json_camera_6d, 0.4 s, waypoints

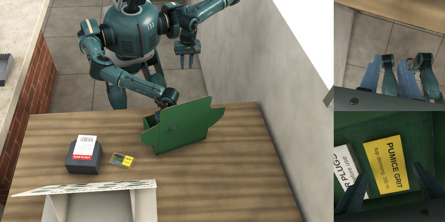R 7 79 1246, -2 63 78, -93 28 -25, 71. L 90 -207 1305, 0 75 66, -99 9 -10, 26. Base. Camera 1061, 2 -63 -77
{"right": {"position": [0.007, 0.079, 1.246], "rotation": [0.377, 0.725, -0.576, -0.926, 0.283, -0.251], "gripper": 0.071}, "left": {"position": [0.090, -0.207, 1.305], "rotation": [0.134, 0.653, -0.745, -0.991, 0.090, -0.099], "gripper": 0.026}, "base": [0.000, 0.000, 0.000]}

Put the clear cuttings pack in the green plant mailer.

{"right": {"position": [0.005, 0.031, 1.200], "rotation": [0.377, 0.726, -0.575, -0.926, 0.282, -0.252], "gripper": 0.071}, "left": {"position": [0.090, -0.207, 1.305], "rotation": [0.134, 0.653, -0.746, -0.991, 0.090, -0.099], "gripper": 0.026}, "base": [0.000, 0.000, 0.000]}
